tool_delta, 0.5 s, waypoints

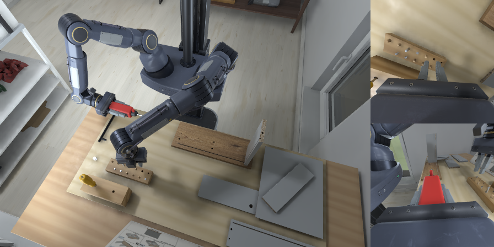R -299 852 574, 94 19 -29, -29 -2 -96, 42. L -217 880 318, 2 100 0, 100 -2 4, 18. Base. Camera 988, -1 86 51, 100 2 0

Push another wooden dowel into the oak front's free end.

R501500500500500500490 L501482522502500538500 B500500500
